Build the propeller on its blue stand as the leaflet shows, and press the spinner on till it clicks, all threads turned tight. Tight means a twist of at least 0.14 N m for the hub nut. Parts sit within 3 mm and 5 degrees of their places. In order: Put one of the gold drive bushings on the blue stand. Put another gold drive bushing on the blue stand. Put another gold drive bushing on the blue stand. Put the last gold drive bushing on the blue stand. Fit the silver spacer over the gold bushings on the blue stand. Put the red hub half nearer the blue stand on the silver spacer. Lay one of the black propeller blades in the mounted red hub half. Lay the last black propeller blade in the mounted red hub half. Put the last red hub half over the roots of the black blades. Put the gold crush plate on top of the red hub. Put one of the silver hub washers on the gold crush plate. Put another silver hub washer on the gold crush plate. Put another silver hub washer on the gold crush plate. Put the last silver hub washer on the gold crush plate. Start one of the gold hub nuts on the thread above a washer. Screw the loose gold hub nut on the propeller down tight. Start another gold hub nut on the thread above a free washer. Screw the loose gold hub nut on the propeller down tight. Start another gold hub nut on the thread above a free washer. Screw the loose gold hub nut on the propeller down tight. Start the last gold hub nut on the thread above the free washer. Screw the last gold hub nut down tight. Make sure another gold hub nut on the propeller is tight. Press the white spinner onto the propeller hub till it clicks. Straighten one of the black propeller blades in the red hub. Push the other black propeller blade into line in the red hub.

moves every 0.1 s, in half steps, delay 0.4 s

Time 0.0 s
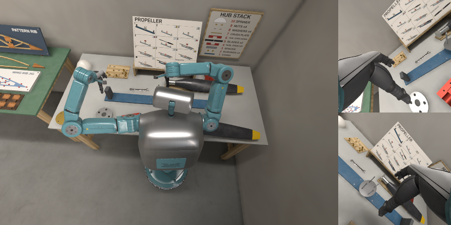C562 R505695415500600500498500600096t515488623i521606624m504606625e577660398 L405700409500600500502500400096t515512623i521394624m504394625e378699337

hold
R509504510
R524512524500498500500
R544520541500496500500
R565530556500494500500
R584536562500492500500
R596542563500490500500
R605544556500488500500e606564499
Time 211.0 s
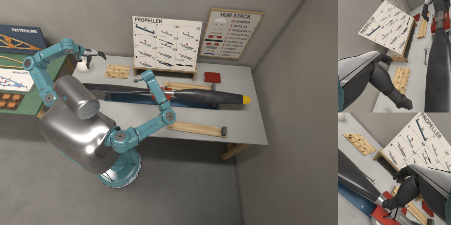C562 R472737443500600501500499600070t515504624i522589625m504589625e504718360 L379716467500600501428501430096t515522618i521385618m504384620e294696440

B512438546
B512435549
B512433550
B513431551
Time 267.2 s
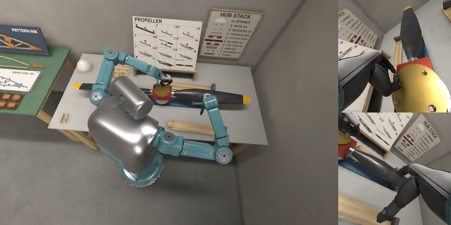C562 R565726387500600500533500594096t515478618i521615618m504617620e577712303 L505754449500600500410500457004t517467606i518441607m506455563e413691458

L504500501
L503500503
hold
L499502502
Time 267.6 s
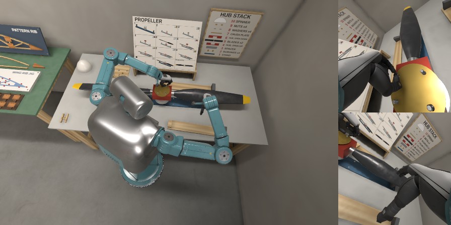C562 R565726387500600500533500594096t515478618i521615618m504617620e577712303 L505754449500600500410500457004t517467606i518441607m506455563e413691458

L497502503
L496502501
L498502499
L499502498
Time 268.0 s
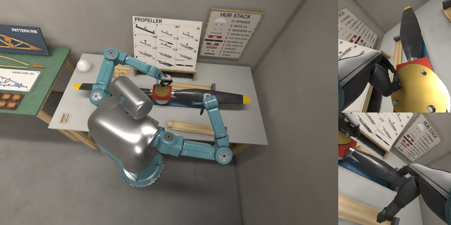C562 R565726387500600500533500594096t515478618i521615618m504617620e577712303 L505754449500600500410500457004t517467607i518441607m506455563e413691458

L501502498
L502504499
L502506501
L500510500
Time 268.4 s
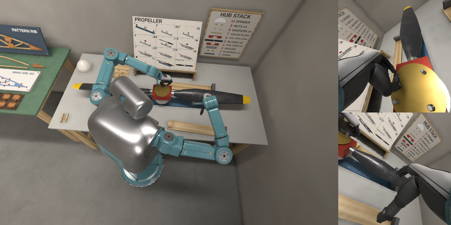C562 R565726387500600500533500594096t515478618i521615618m504617620e577712303 L505754449500600500410500457004t518467607i518441607m506455563e413692458

L498512501
L500508500
hold
L500500500
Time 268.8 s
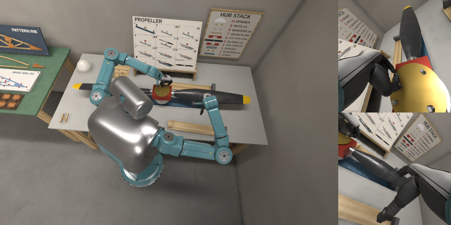C562 R565726387500600500533500594096t515478618i521615618m504617620e577712303 L505755449500600500410500457004t518467607i518441607m506455563e413692458

hold
Lt501494497i501504499
hold
Lt500497498i500502499
Lt500501500i500500499
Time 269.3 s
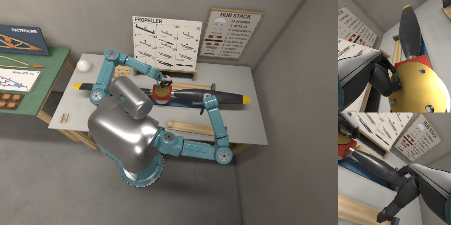C562 R565726387500600500533500594096t515478618i521615618m504617620e577712303 L505757449500600500410500457004t518467607i518441607m506455563e413693458

Lt500502500i500499499
Lt500503500i500498499
Lt500504500i499496500m500501502
Lt500505501i499494501m500501505
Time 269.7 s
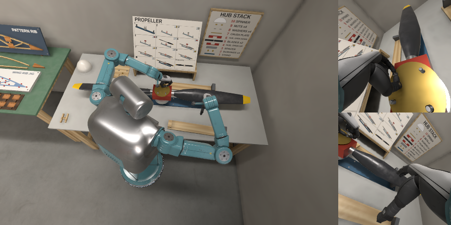C562 R565726387500600500533500594096t515478618i521615618m504617620e577712303 L505757449500600500410500457004t518466606i518441608m506455563e413693458

Li499495501m500502507
Lt500502500m500501507
Lm500500506
Li500499500
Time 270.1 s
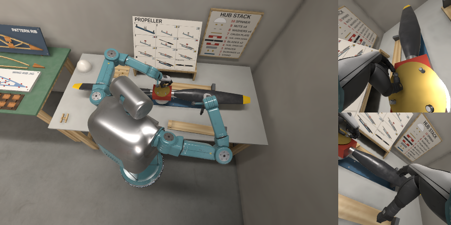C562 R565726387500600500533500594096t515478618i521615618m504617620e577712303 L505757449500600500410500457008t518470606i518438607m506456564e413693458

hold
Lm500500501
hold
hold
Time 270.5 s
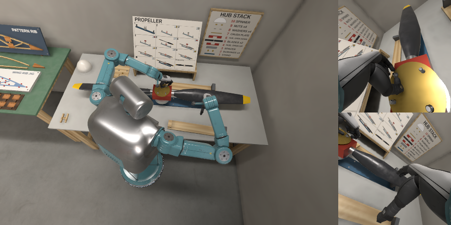C562 R565726387500600500533500594096t515478618i521615618m504617620e577712303 L505757449500600500410500457013t518473606i517434608m506457573e413693458

L500480500i500499500e497480497
L500460500
L496454501
L489460505500496500500
L469472522500492500500
L445486538500488500500
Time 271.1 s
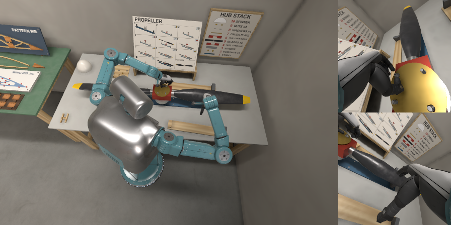C562 R565726387500600500533500594096t515478618i521615618m504617620e577712303 L505754449500600500410500457013t518473606i517433608m506457574e413692458

L421500555500480500500
L405510566499472502500e412508499
L400516570499466502500e410508494
L398518570500462500500e412516487
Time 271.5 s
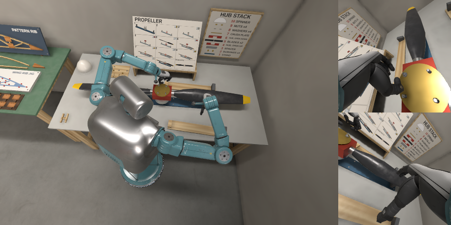C562 R566726387500600500533500594096t515478618i521615618m504617620e577712303 L500747452500600500411500454013t518473606i517432608m506457574e409687457

L399522572500460500500e420522484
L399524572501456502500e428520482
L399526572501452502500
L400526570500452500500
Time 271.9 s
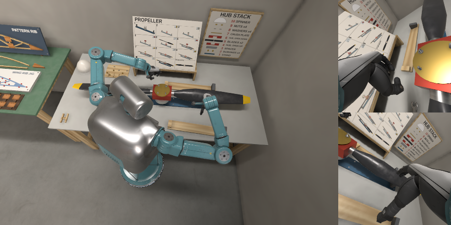C562 R565726387500600500533500594096t515478618i521615618m504617620e577712303 L480749466500600500424500435013t518473606i517432608m506457574e391689457

L400528570500450500500
L398530570501448502500
L401530572501448502500e466514483
L401532572501448502500e473510485
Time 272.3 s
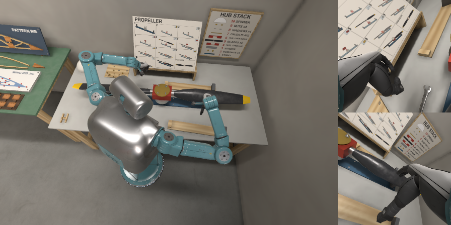C562 R565726387500600500533500594096t515478618i521615618m504617620e577712303 L460753480500600500446500416013t518473606i517432608m506457574e374694453

L400532570501448502500e482512489
L400532570501450502500e488512493
L400534570502452499500e495510497
L402536571502452499500
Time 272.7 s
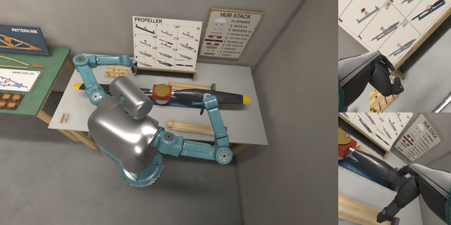C562 R565726387500600500533500594096t515478618i521615618m504617620e577712303 L436761497500600499485499401013t518473606i517432608m506457574e364699449

L402536569501454502500
L401538567501458502500
L404542569502462499500
L408546568502466499500
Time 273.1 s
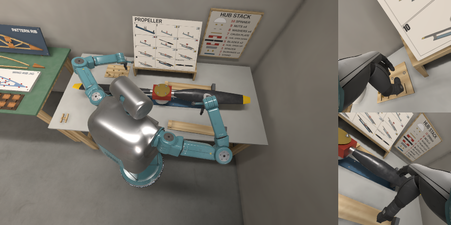C562 R565726387500600500533500594096t515478618i521615618m504617620e577712303 L416767510500600499518499402013t518473606i517432608m506457574e361702447

L416548561501472502500e540516523
L428548553501478502500
L451544538502486501500
L473540521502492499500
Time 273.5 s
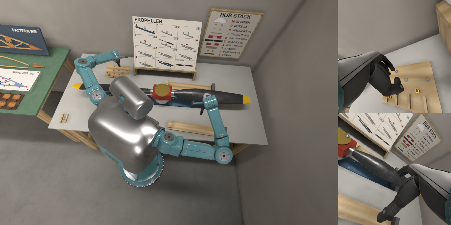C562 R565726387500600500533500594096t515478618i521615618m504617620e577712303 L392777527501600499552499414013t518473606i517432608m506457574e363705448

L493522511502496499500
L499508504
hold
hold
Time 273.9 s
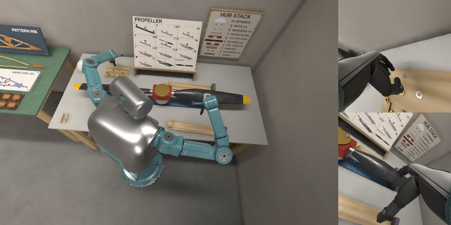C562 R565726387500600500533500594096t515478618i521615618m504617620e577712303 L379785536500600499563499423013t518473606i517432608m506457574e371709453

L504516501
L505534503499500502500
L505540503
L502538501
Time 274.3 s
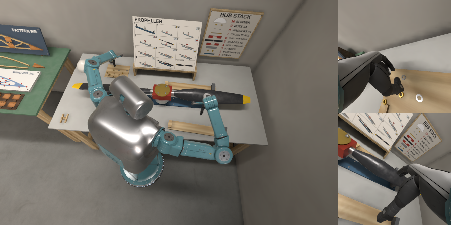C562 R565726387500600500533500594096t515478618i521615618m504617620e577712303 L378788537500600500565500424013t518473606i517432608m506457574e373711454

L500530500
L500522500
hold
L502506499
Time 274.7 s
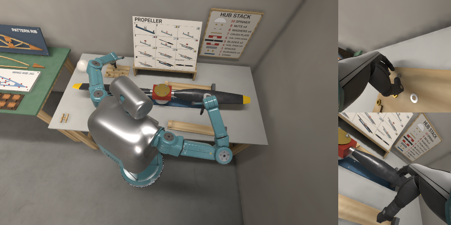C562 R565726387500600500533500594096t515478618i521615618m504617620e577712303 L378795538499600499565500424013t518473606i517432608m506457574e377715455

Lt499501500
hold
Lt500497500i500502501
Lt500495501i500504501
hold
Li500504501
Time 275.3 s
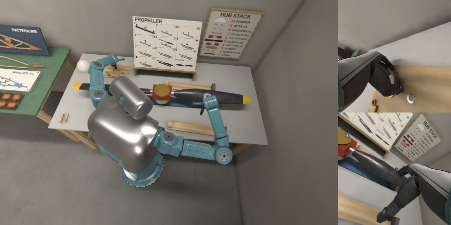C562 R565726387500600500533500594096t515478618i521615618m504617620e577712303 L378798538499600500565500424013t518473606i517433607m506457574e379718455

Li500504501
Lt501498500i501505501
Lt501498500
Lt500497500i500505500
Lt500497500i500505500
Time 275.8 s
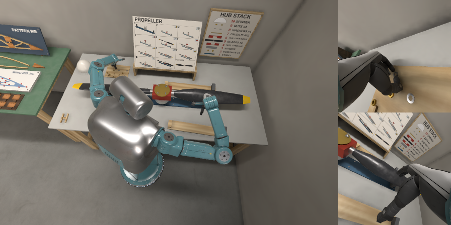C562 R565726387500600500533500594096t515478618i521615618m504617620e577712303 L378798538499600500565500424008t517469607i518436607m506457574e379718455

Lt500499500i500502500
Lt500500499i500502499
Lt501498498i501504498m500500497
Lt501496497i501505497
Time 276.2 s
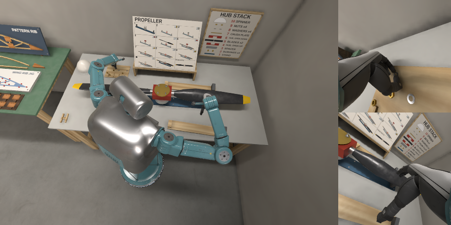C562 R565726387500600500533500594096t515478618i521615618m504617620e577712303 L378798538499600500565500424003t518467607i518441608m506457574e379718455

Li501505498m500500497
Lt500495498i501506498m500500497
Lm500500497
Lm500500497
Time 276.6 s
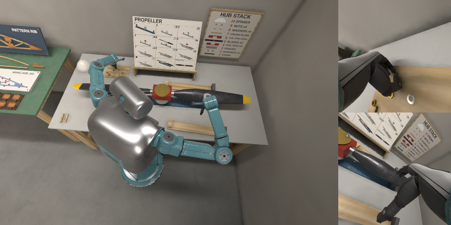C562 R565726387500600500533500594096t515478618i521615618m504617620e577712303 L378798538499600500565500424003t518467606i518441607m506457573e379718455

hold
L502500499m500500497
L502490499
L500474500
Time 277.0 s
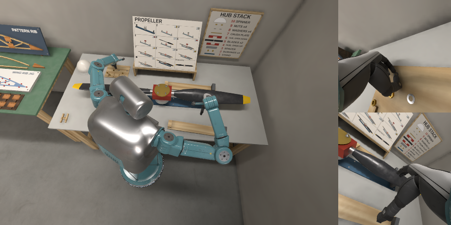C562 R565726387500600500533500594096t515478618i521615618m504617620e577712303 L378798538499600500565500424003t518467606i519441607m506457569e379718455

L501460498m500499498
L512454490500504500500
L525452480500510500500e463460488
L545450463500516500500m500499498e455458482
